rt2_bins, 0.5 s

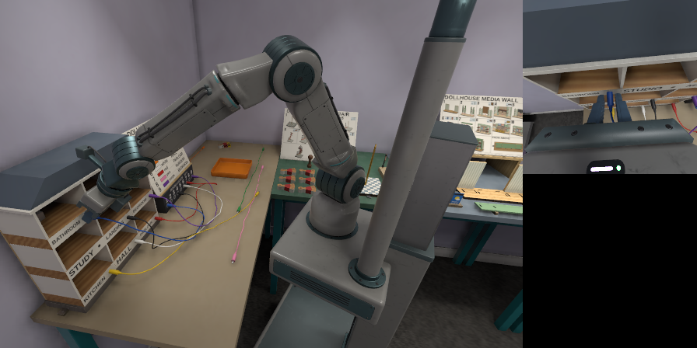R 530 460 1047, 63 25 -74, 37 -93 0, 19. Base. Camera -57 652 1426, 45 -75 -49, -86 -52 2

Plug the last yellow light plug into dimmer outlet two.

0 99 114 142 128 128 119 210 128 128 128
